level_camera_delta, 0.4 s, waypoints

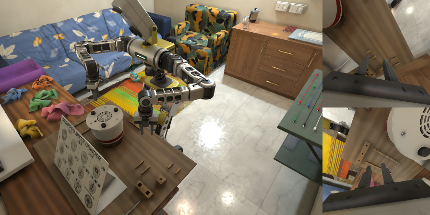R -424 705 906, -11 99 -4, 0 -4 -100, 28. L -97 724 626, -4 100 -8, 100 3 -5, 39. Base. Camera 927, -2 67 75, 100 3 0

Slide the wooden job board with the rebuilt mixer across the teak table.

R498591499496446517497 L559562467486537504492
